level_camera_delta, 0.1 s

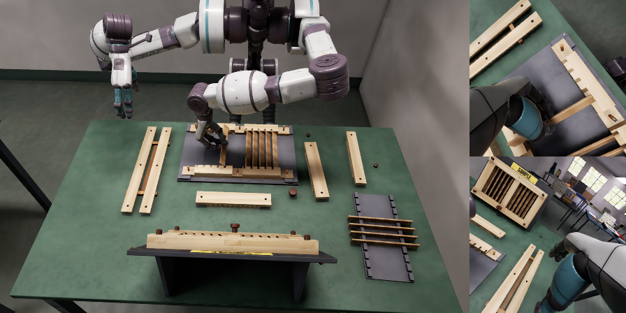R -376 776 921, 0 100 0, -3 0 -100, 119, tips 21 -14 152, 30 130 154, 6 130 155. L -54 996 914, 69 72 -8, 72 -69 2, 0, tips 21 -48 153, 34 -68 155, 8 -69 155. Base. Camera 1055, 0 76 65, 100 0 0

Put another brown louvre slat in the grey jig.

R500500500t500500500i500500500m500500500 L500504500499500500499t501484494i498510496m499509496 B500500500
